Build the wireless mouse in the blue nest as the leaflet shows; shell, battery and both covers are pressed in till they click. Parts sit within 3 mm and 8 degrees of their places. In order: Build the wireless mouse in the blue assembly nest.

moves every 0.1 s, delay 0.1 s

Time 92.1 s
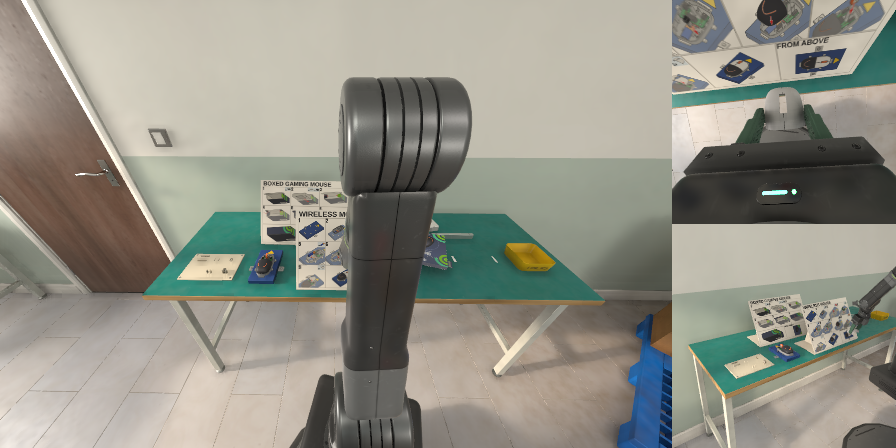C535 R527648377502593536600500495056e513517307 E514534

R448500508
R447500508
R447500508
R448500508
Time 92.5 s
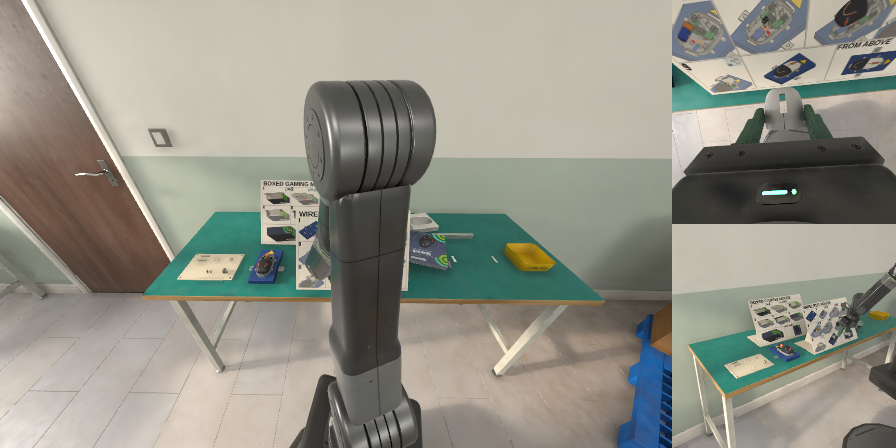C535 R503648381502593536600500496056e506517309 E514534

R448500508500499500500
R448501508
R448500509
R448500509
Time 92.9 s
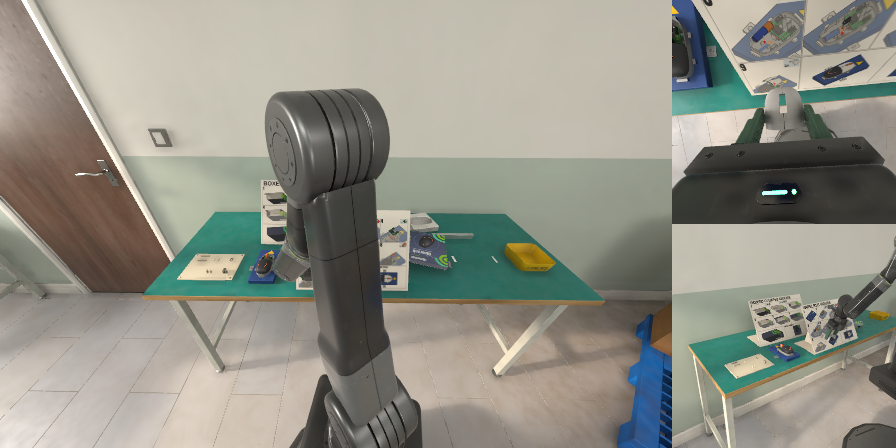C535 R480648384502593536600499497056e497519313 E514534

R448500510
R451500515
R455500522500499501500
R462500532
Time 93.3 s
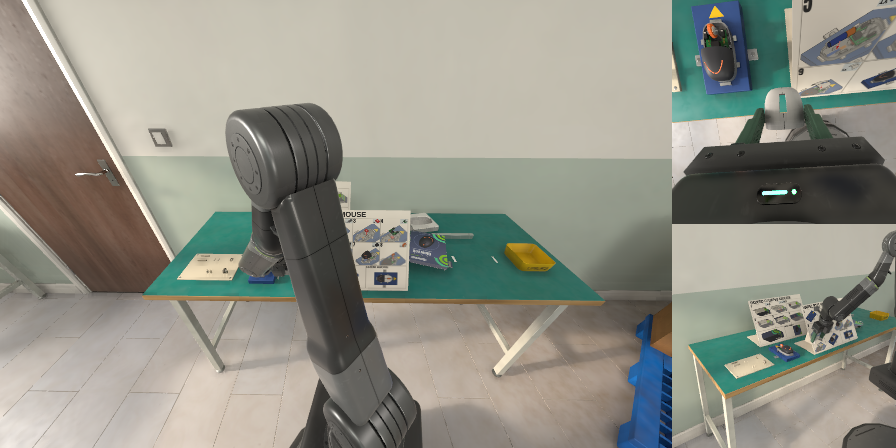C535 R457648390502593536600499497056e486524317 E514534

R468499540
R471499543
R472499544
R473499544
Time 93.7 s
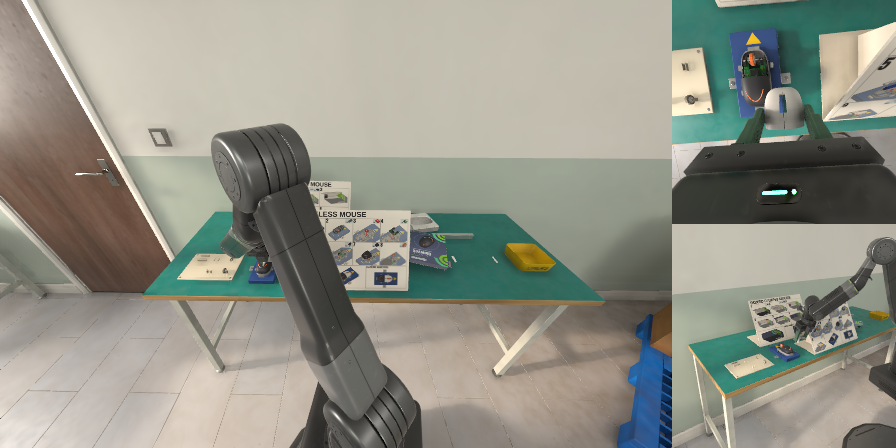C535 R441648406501594535600500497056e476531327 E514534

R475500541
R485499525
hold
R501498499
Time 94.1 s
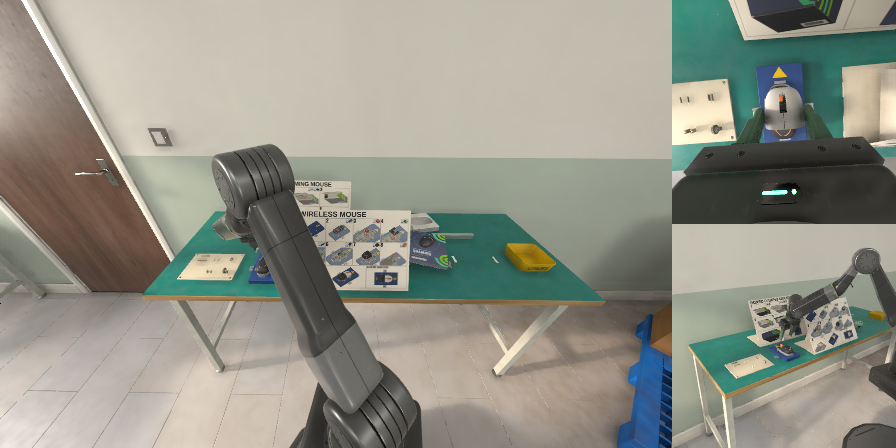C535 R431649422501594535600500497056e469540337 E514534

hold
hold
hold
R502499498
hold
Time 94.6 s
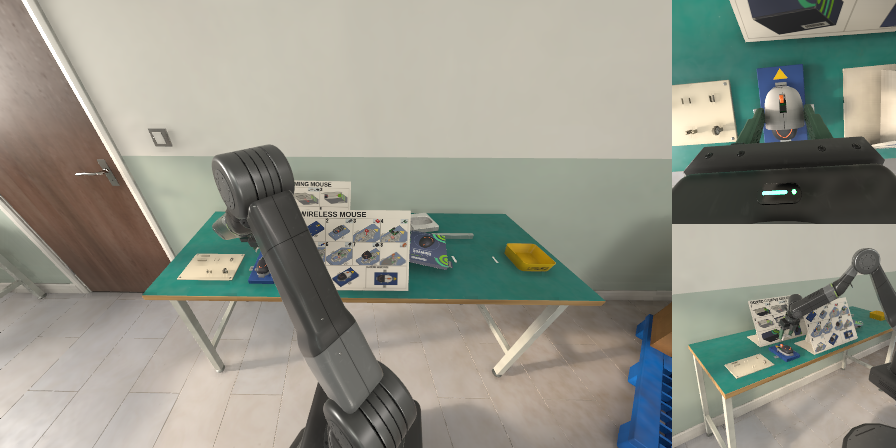C535 R431649423501593536600500498056e469540337 E514534

R502499499
hold
hold
hold
R497518505
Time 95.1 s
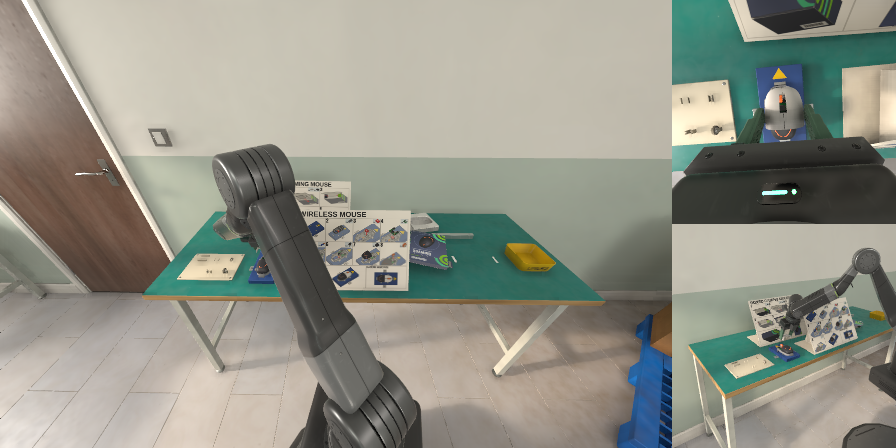C535 R432649422501593536600500498056e469540337 E514534

R493535510
R495527508
hold
hold
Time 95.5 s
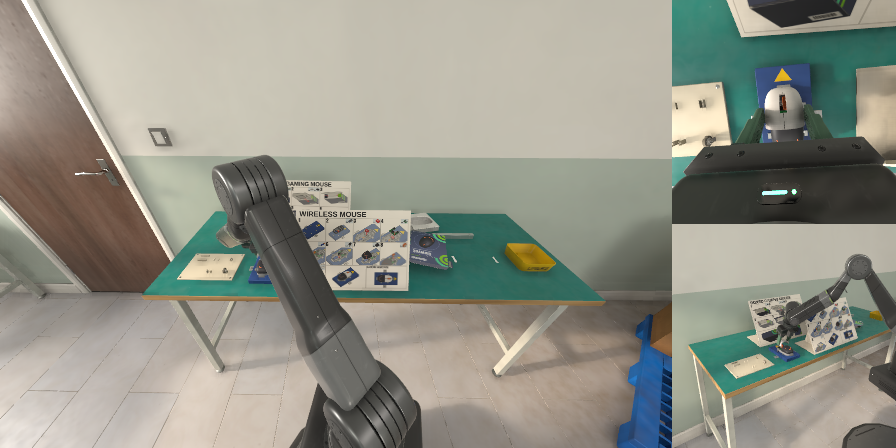C535 R430659425501593536600500497056e465546342 E514534

hold
R500500499
R501502499
R501504499
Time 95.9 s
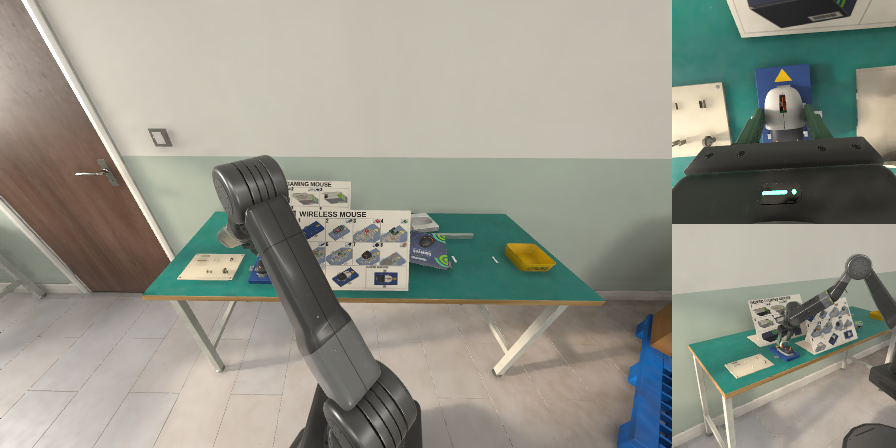C535 R430659425501593536600500498056e465546342 E514534

R501504499
R501504499
R501504499501500500500
R501504499
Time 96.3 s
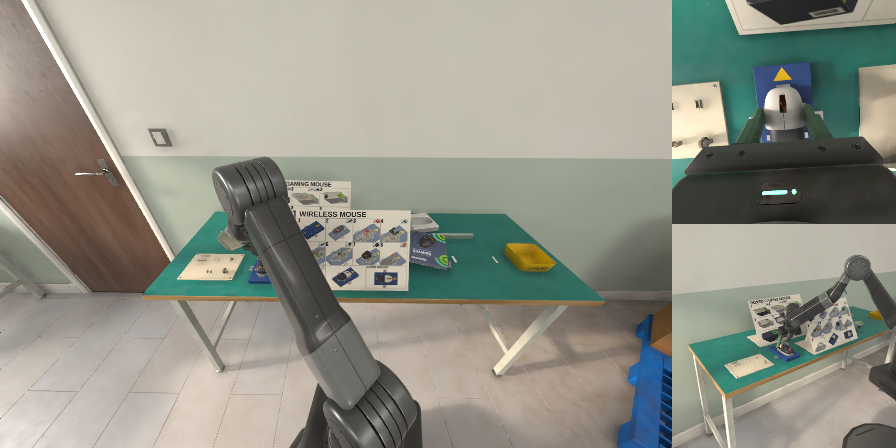C535 R430661425501593536600500498056e464547343 E514534

R501504499
R501505499
R501505499
R501505499
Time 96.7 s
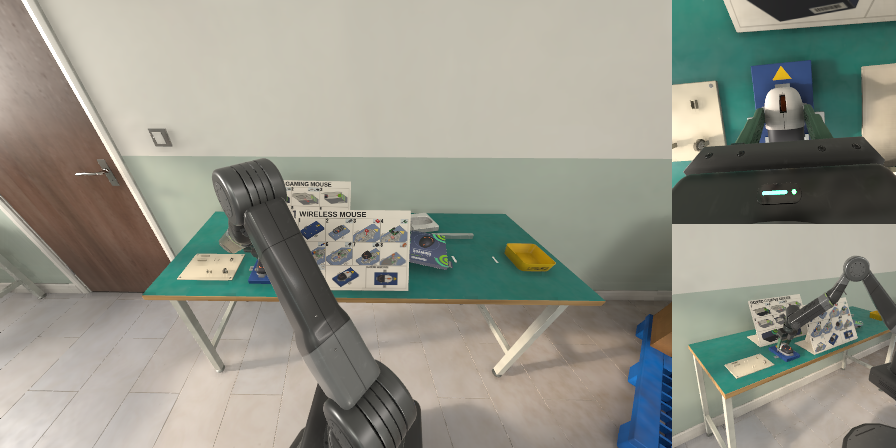C535 R430663425501593536600500498056e463548344 E514534

R501504499
R501503499
hold
hold
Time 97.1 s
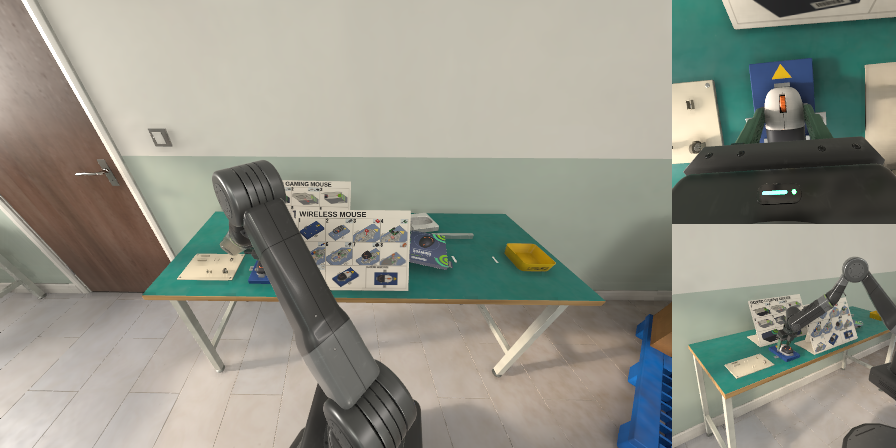C535 R430665425501593537600500497056e463549345 E514534

R501500499
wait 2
R501503499
R501506499
hold
R501507499
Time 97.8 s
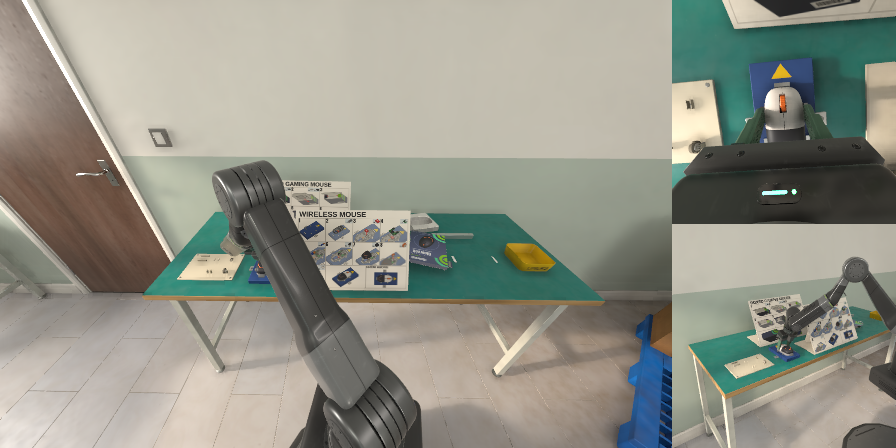C535 R430665425501593537600500497056e462549345 E514534

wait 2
R501503499
R501499499
R501498499
hold
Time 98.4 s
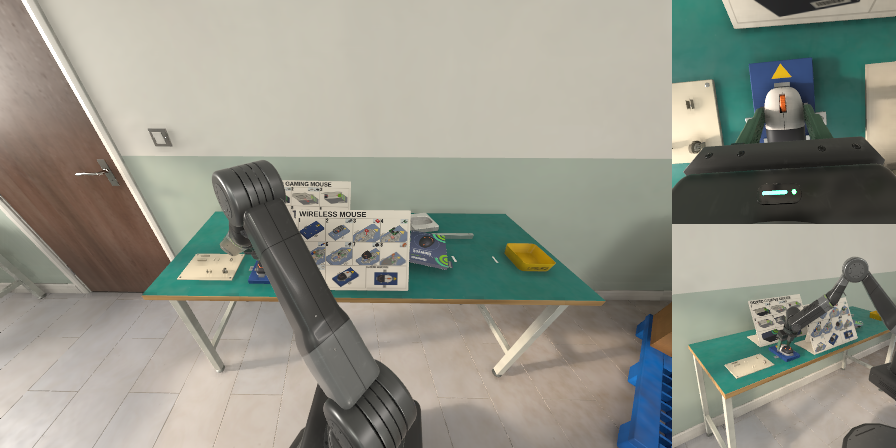C535 R430665425501593537600500497056e463549344 E514534

hold
R500498499500500500515
R500498499500500500510
hold
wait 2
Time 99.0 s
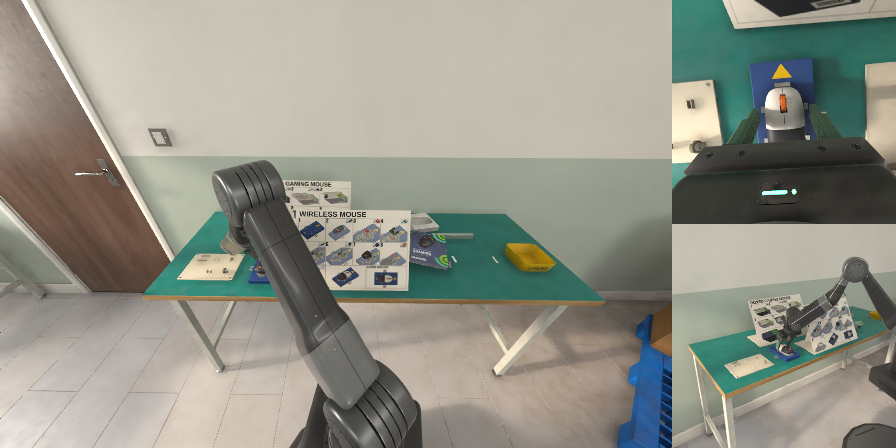C535 R430665425501593536600500497071e463549344 E514534

hold
hold
hold
R501476499
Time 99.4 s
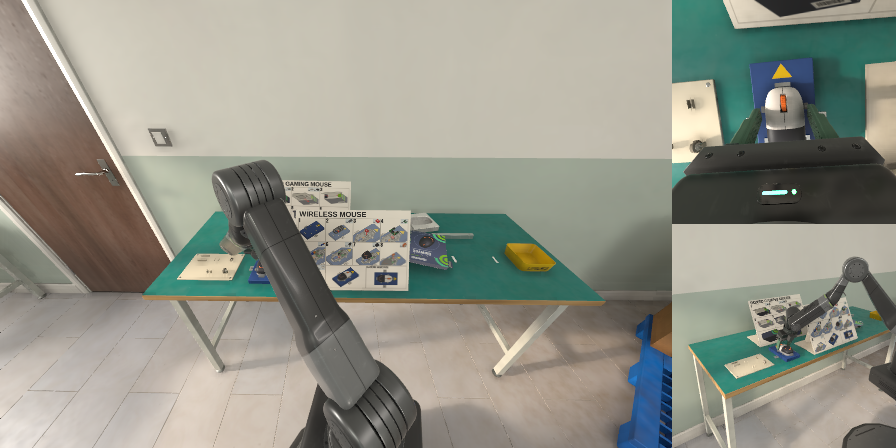C535 R430665425501593536600500497066e463549344 E514534

R502453498500500500514
R506445491
R510449484
R515453476
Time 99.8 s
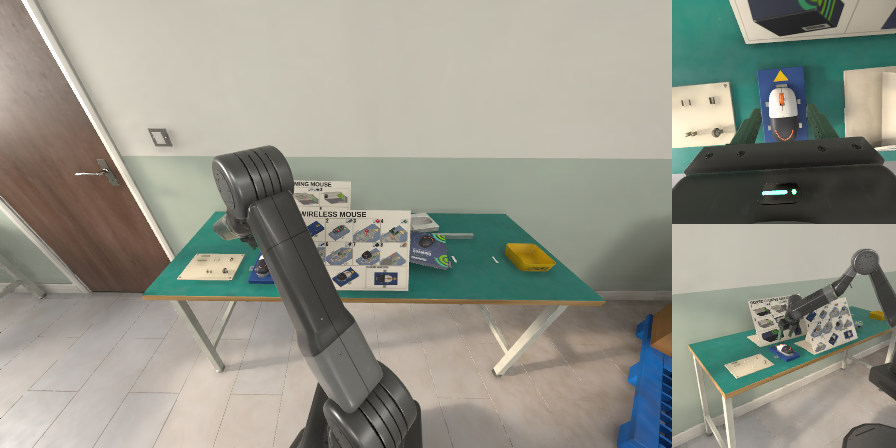C535 R431646423501593536600500498066e468540338 E514534

R517459474
R511476483
R503493494
hold
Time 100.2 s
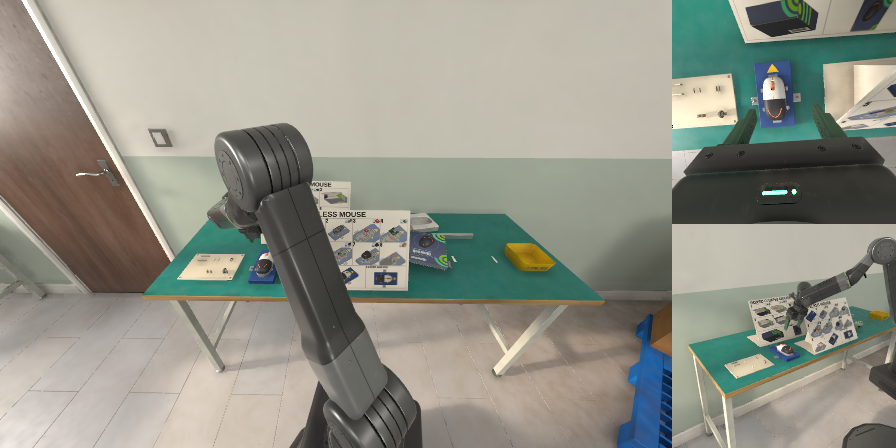C535 R436632415501593537600500498080e477530327 E514534

hold
hold
hold
R501499499
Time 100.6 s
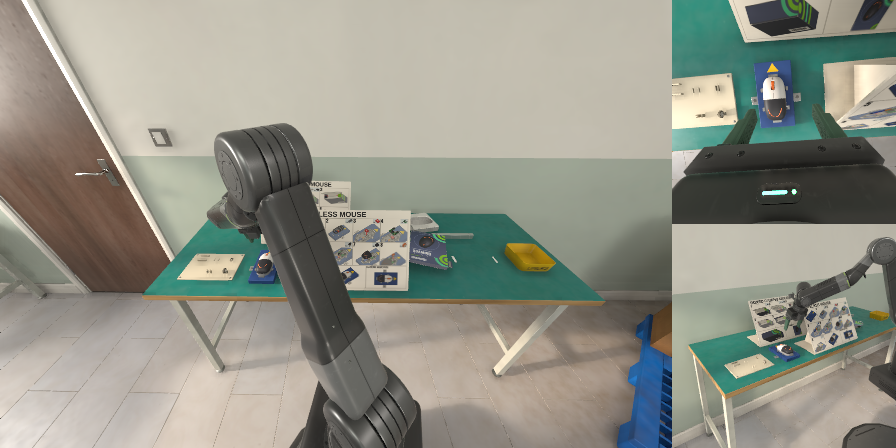C535 R436633415501593536600500497080e477530327 E514534

hold
hold
hold
hold
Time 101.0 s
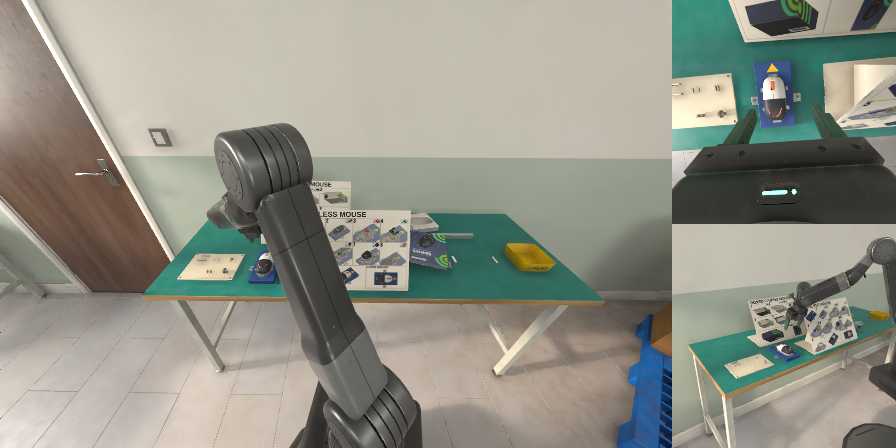C535 R436633415501593536600500497080e477530326 E514534

done
